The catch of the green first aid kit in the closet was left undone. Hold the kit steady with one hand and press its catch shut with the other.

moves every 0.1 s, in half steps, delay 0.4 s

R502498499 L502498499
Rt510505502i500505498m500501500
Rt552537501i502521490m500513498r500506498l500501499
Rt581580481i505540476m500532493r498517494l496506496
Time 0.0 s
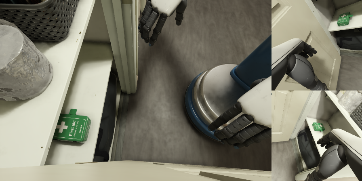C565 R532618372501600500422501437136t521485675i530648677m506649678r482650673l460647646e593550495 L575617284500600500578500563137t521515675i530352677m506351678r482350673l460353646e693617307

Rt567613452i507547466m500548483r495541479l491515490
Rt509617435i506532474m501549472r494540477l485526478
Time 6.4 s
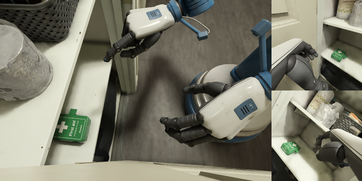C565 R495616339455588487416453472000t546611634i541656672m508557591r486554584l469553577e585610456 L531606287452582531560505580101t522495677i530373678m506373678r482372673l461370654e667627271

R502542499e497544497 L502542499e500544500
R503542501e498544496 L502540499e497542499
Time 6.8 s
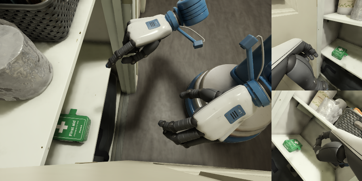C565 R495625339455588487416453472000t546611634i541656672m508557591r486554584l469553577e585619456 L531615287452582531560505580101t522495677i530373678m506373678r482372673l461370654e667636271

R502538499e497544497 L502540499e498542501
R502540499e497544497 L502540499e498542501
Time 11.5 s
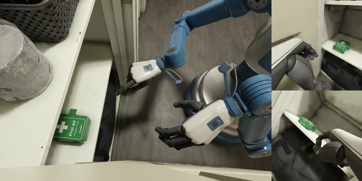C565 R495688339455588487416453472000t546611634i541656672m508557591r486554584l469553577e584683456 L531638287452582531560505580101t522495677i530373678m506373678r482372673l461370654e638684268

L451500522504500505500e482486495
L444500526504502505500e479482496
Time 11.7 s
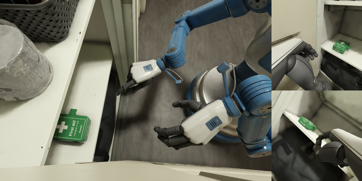C565 R495688339455588487416453472000t546611634i541656672m508557591r486554584l469553577e584683456 L529638287451581532560505580101t522495677i530373678m506373678r482372673l461370654e638684269

L434502530502502505500e476478496
L427502533503500507500e473474495
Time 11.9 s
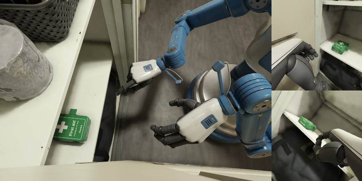C565 R495688339455588487416453472000t546611634i541656672m508557591r486554584l469553577e584683456 L526638289451581532560505580101t522495677i530373678m506373678r482372673l461370654e636682268

L422506535506500508500e472472495
L419510539506500508500e470470496
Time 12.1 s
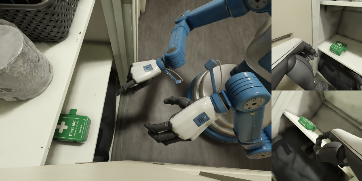C565 R495688339455588487416453472000t546611634i541656672m508557591r486554584l469553577e584683456 L520638291450580533560504580101t522495677i530373678m506373678r482372673l461370654e634681267

L414514539506498508500e469466494
L411514540506498508500e467462495
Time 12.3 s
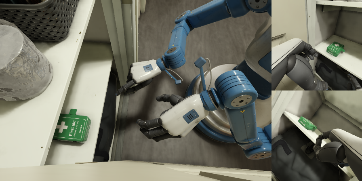C565 R495688339455588487416453472000t546611634i541656672m508557591r486554584l469553577e584683456 L513639294450579534561505579101t522495677i530373678m506373678r482372673l461370654e632678267

L410518539506498508500e465460496
L410522534507498510500e465460496
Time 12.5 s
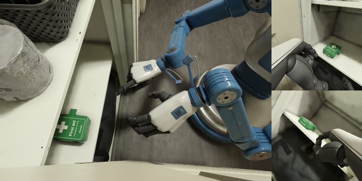C565 R495688339455588487416453472000t546611634i541656672m508557591r486554584l469553577e584683456 L504640298448578536561504579101t522495677i530373678m506373678r482372673l461370654e628675266

L412526529507496510500e468458497
L414526524509496509500e466454498
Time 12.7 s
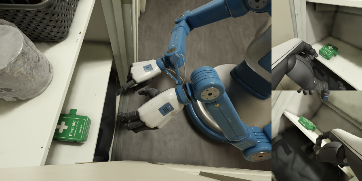C565 R495688339455588487416453472000t546611634i541656672m508557591r486554584l469553577e584683456 L495642303447576537561504579101t522495677i530373678m506373678r482372673l461370654e625671266

L416528518509496509500e467454500
L418530509507494510500e467452500
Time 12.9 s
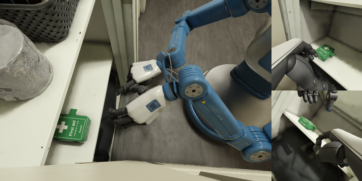C565 R495688339455588487416453472000t546611634i541656672m508557591r486554584l469553577e584683456 L485644307445574539561504579101t522495677i530373678m506373678r482372673l461370654e621667265

L421528501507494510500e468450501
L426524492507494510500e468450501
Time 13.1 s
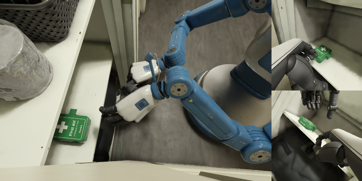C565 R495688339455588487416453472000t546611634i541656672m508557591r486554584l469553577e584683456 L475647310443572540560503580101t522495677i530373678m506373678r482372673l461370654e617662265

L430524481506492508500e470450502
L435520472506490508500e473448503
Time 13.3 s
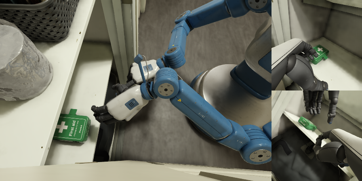C565 R495688339455588487416453472000t546611634i541656672m508557591r486554584l469553577e584683456 L466650312441569541559502581101t522495677i530373678m506373678r482372673l461370654e614657265

L440514464507490510500e475450507
L445510457505492511500e476454506
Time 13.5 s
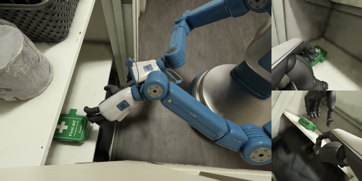C565 R495688339455588487416453472000t546611634i541656672m508557591r486554584l469553577e584683456 L457653312438567542558502582101t522495677i530373678m506373678r482372673l461370654e611652264

L450506452504492509500e478456510
L455498450504490509500e478454510
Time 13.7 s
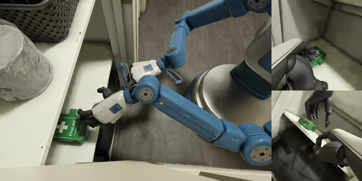C565 R495688339455588487416453472000t546611634i541656672m508557591r486554584l469553577e584683456 L450656310436564542556501583101t522495677i530373678m506373678r482372673l461370654e607647264

L461492447504490509500e481456511
L466490445504492509500e483462510
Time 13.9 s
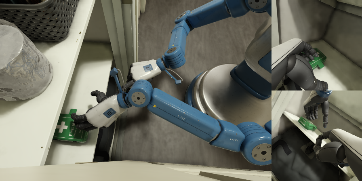C565 R495688339455588487416453472000t546611634i541656672m508557591r486554584l469553577e584683456 L443658306433561542553501585101t522495677i530373678m506373678r482372673l461370654e605641265

L472488447504492509500e485466511
L478484451501492508500e486468513
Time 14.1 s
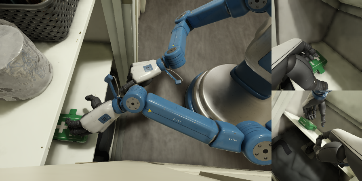C565 R495688339455588487416453472000t546611634i541656672m508557591r486554584l469553577e584683456 L437659301430558541551501586101t522495677i530373678m506373678r482372673l461370654e603637265

L482482455501494508500e488472512
L484482461501494506500e490474516
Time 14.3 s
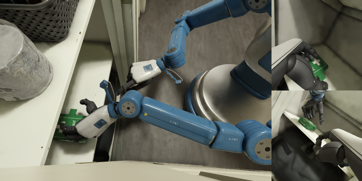C565 R495688339455588487416453472000t546611634i541656672m508557591r486554584l469553577e584683456 L433658295427556540549501587101t522495677i530373678m506373678r482372673l461370654e601632265

L490486467502494505500e489480514
L494486476
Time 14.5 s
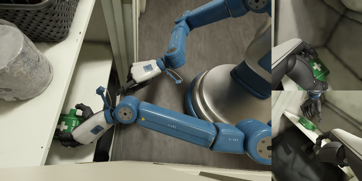C565 R495688339455588487416453472000t546611634i541656672m508557591r486554584l469553577e584683456 L430657290425553539547501588101t522495677i530373678m506373678r482372673l461370654e599629265

L496488482
L500492491
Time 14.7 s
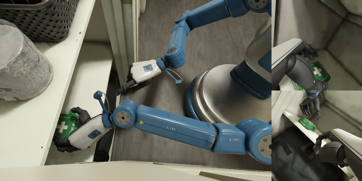C565 R495688339455588487416453472000t546611634i541656672m508557591r486554584l469553577e584683456 L428655285423551538546502589101t522495677i530373678m506373678r482372673l461370654e599626266

hold
hold
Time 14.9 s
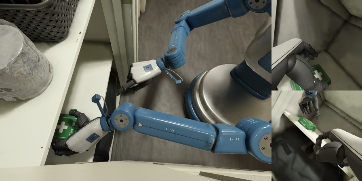C565 R495688339455588487416453472000t546611634i541656672m508557591r486554584l469553577e584683456 L426654282421549538544502590101t522495677i530373678m506373678r482372673l461370654e598624266

hold
hold
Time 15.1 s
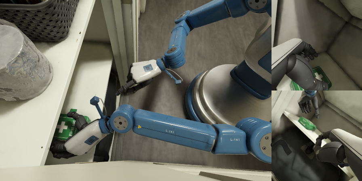C565 R495688339455588487416453472000t546611634i541656672m508557591r486554584l469553577e584683456 L425654281421549537544502590101t522495677i530373678m506373678r482372673l461370654e598623266

hold
hold
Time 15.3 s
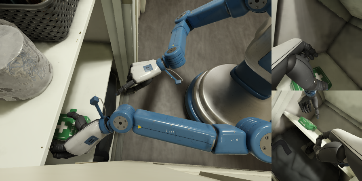C565 R495688339455588487416453472000t546611634i541656672m508557591r486554584l469553577e584683456 L426653281421549537544502590101t522495677i530373678m506373678r482372673l461370654e597623266

L504496500501500502500
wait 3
R484490494501502502500 L504508500500494500500t500498500i500502500m500503500r500503500l500502501
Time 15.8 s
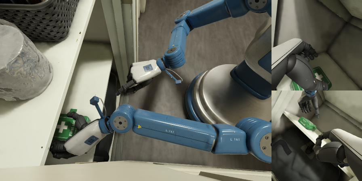C565 R495688339455588487416453472000t546611634i541656672m508557591r486554584l469553577e584683456 L425653281421549537544502590101t522495677i530373678m506373678r482372673l461370654e597623266

R466484487499502503500 L505518502501490497500t500495500i500506500m500506500r500506500l500506501e491494528
R444478479499502503500 L505528502501492497500t500492500i500509500m500505500r500509500l500509501e489488525
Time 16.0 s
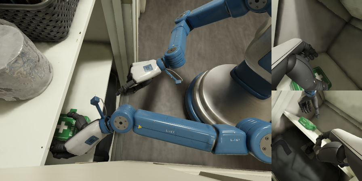C565 R495688339455588487416453472000t546611634i541656672m508557591r486554584l469553577e584683456 L426653281421548537544502590101t522495677i530373678m506373678r482372673l461370654e598623266

R429476475497502503500 L505528498500494496500t500491500i500505500m500505500r500505500e493486523
R418474469498502505500 L508530494499496494500t500497500i500505500m500505500r500505500e494490520
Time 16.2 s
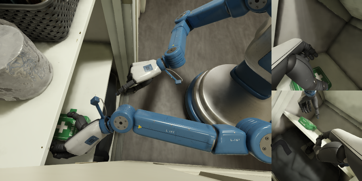C565 R495688339455588487416453472000t546611634i541656672m508557591r486554584l469553577e584683456 L426653280421548537543502590101t522495677i530373678m506373678r482372673l461370654e598623266

R412476465496500506500 L510528498499498494500t500497500e497498519
R408478462496500506500 L512526497500498496500t500497500i500503500m500501500r500502500e498504514
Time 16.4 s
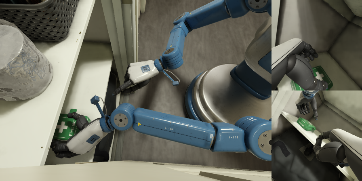C565 R490686337454588487416452473000t546611634i541656672m508557591r486554584l469553577e582684454 L426656281420549534540501592093t522491677i530377678m506377678r482376673l461375655e597623267

R408484462496502506500 L513526499502500495500t499500500i500501500m500501500
R413488463497502508500 L512520501502500495500t500499500
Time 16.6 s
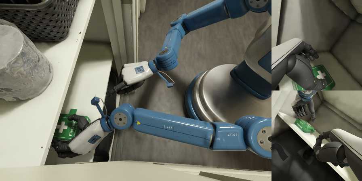C565 R482684334453587487417451474000t546611634i541656672m508557591r486554584l469553577e577684450 L426660280420550533538501592084t522486677i530381678m506380678r482380673l461379655e597622268

R423492467 L510514502502502495500
R439494473496500506500e472496462 L509510505
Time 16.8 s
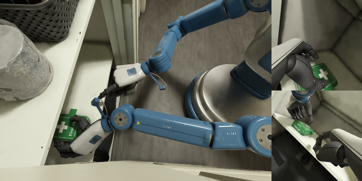C565 R472682330452587486417450474000t546611634i541656672m508557591r486554584l469553577e571683445 L427664280421552532537500593081t522485677i530383678m506382678r482382673l461379655e596622269

R451496478e480496470 L508506503501502497500
R467496484e487498475 L506504504
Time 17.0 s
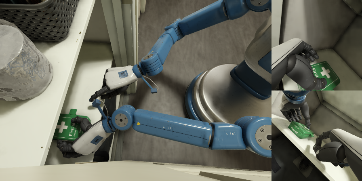C565 R463681326451586486418449476000t546611634i541656672m508557591r486554584l469553577e565683439 L428667280421553532537499593080t521484677i530384678m506383678r482382673l461379655e597623269

R479496488e492500482 L505502502501500497500t499501500
R490498493
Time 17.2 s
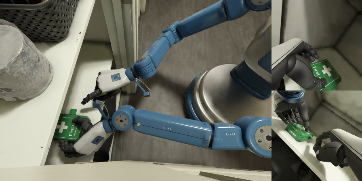C565 R455681323450585486418448476000t546611634i541656672m508557591r486554584l469553577e561682433 L428668280422554533538497593079t522484677i530384678m506383678r482382673l461379655e597623269

R497498499499500503500
Lt497501500
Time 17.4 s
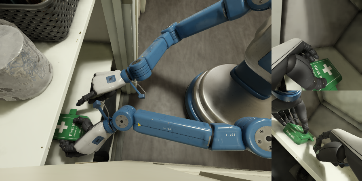C565 R450681321449585486419447476000t546611634i541656672m508557591r486554584l469553577e559682430 L429669280423554534538497592079t522483677i530384678m506383678r482382673l461379655e597624268

Lt496501499
R502496499 Lt496502499
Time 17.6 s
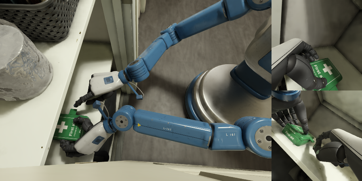C565 R448681320449584485419447476000t546611634i541656672m508557591r486554584l469553577e558681428 L429670280423555534538496592079t524483677i530384678m506383678r482382673l461379655e597624269

Lt495502499
Lt495502500
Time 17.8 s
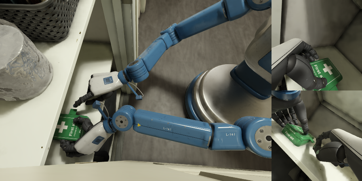C565 R448681320448584485419446476000t546611634i541656672m508557591r486554584l469553577e558681428 L429670280423555534538496592079t524483677i530384678m506383678r482382673l461379655e597624269

R501496497
Lt495502500
R502496499
Lt494502500
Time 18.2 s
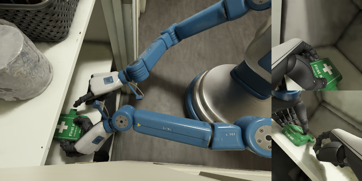C565 R448681320448584485419446477000t546611634i541656672m508557591r486554584l469553577e558682428 L429670281423555534538496592079t523483676i530384678m506383678r482382673l461379655e597624269

hold
R493500499 Lt497497500i500503500m500504500r500503500l500503500
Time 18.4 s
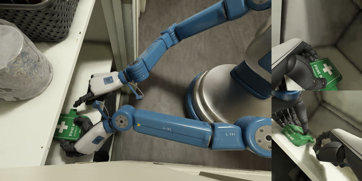C565 R448680320448584485419446477000t546611634i541656672m508557591r486554584l469553577e558682428 L429670281423555534538496592079t523483676i530384678m506383678r482382673l461379655e597624269

R476508496501496497500 Lt499497500i500501500m500501500r500504500l500505500
R471518494502496495500 L506502499t499489500i500505500m500502500
R481520497503496492500 Lt500482498i500508499m500504499r500504500l500504500
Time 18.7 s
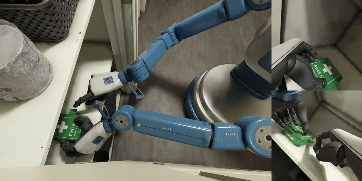C565 R448680320448584485419446477000t546611634i541656672m508557591r486554584l469553577e558682428 L429670281423555534538496592079t522484676i530384678m506383678r482382673l461379655e597624269

R497522499501498493500 L504500498t499482498i500508499m500505499
R503520501501500493500 Li500507499m500507499r500503500
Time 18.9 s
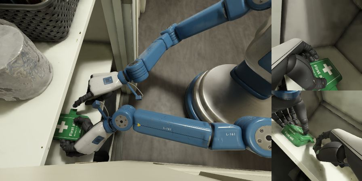C565 R446681319448584485419446476000t546611634i541656672m508557591r486554584l469553577e558682428 L429670281423555534538496592077t522483677i530385678m506385678r482384673l461382655e597624269

R504524498501500493500 Lt497497500i500504500m500507500r500505500l500504500
R501520497502498495500 Lt497501501m500507500r500508500l500508500
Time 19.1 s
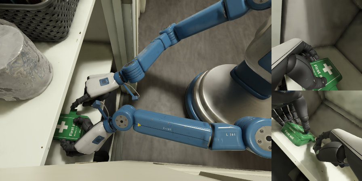C565 R443684319450586485418448474000t546611634i541656672m508557591r486554584l469553577e556680427 L429670281423555534538496592071t524478677i530388678m506384678r483386673l461384655e597624268

R500516496502496495500 Lt497503501r500507500
R499512494 Lm500505500r500506500l500505500
